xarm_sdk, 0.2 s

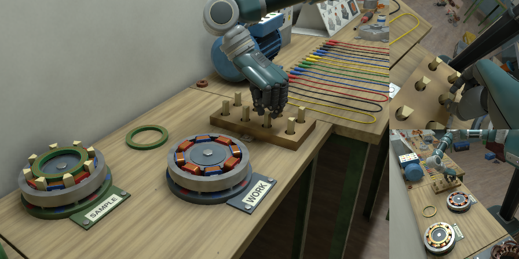R 469 -184 61, 0 -1 -100, -100 -2 0, 5, tips 15 33 124, 16 62 125, 6 44 74, -10 40 66, -22 39 59. Base. Camera 180 420 418, 54 -66 -51, -79 -60 -6
arm.set_servo_cartesian([469.0, -183.7, 60.9, -179.9, -0.8, -88.8])
arm.set_gripper_position(42)
arm.move_thumb(15.1, 33.1, 124.3)
arm.move_index(15.6, 62.1, 125.4)
arm.move_middle(6.0, 43.5, 74.1)
arm.move_ring(-9.9, 40.3, 66.2)
arm.move_little(-21.7, 39.4, 59.2)
base.move(0.0, 0.0, 0.0)

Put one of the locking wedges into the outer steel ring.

arm.set_servo_cartesian([469.5, -183.4, 59.0, -180.1, -0.7, -88.5])
arm.set_gripper_position(0)
arm.move_thumb(15.1, 37.1, 124.3)
arm.move_index(16.0, 57.5, 125.4)
arm.move_middle(5.8, 43.7, 74.0)
arm.move_ring(-10.0, 40.4, 66.0)
arm.move_little(-21.2, 39.5, 59.0)
base.move(0.0, -0.1, 0.0)
